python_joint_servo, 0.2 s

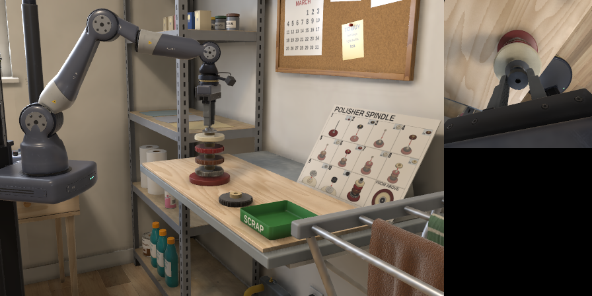R joints -17 41 58 0 81 -158, 579 157 1056, 0 0 -100, -8 -100 0, 33. Torso joints 511. Base. Camera 950 -1282 1277, -22 95 -21, 97 22 0
arm.servo_j([-0.294, 0.710, 1.016, -0.003, 1.419, -2.766])
arm.gripper.move(0.033)
torso.move(0.511)
base.move(0.000, 0.000, 0.000)

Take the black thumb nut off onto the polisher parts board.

arm.servo_j([-0.296, 0.716, 1.004, -0.004, 1.433, -2.876])
arm.gripper.move(0.020)
